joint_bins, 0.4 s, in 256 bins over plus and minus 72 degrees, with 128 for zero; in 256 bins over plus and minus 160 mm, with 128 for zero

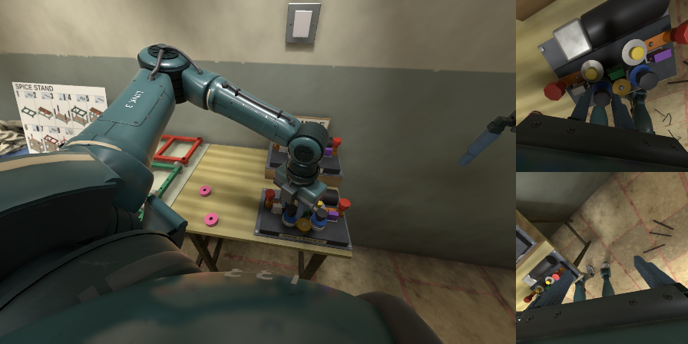R joints 105 31 -88 71 -81 104 -138, 546 -194 263, 0 0 -100, 0 -100 0, 110. L joints 105 38 -111 122 94 -74 70, 363 126 91, 0 0 -100, -19 -98 0, 36. Torso joints 347. Base. Camera 96 48 479, 59 42 -69, 58 -81 0

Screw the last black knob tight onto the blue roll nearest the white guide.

128 128 128 128 128 128 128 255 129 127 127 128 129 129 207 51 129 128 128 128
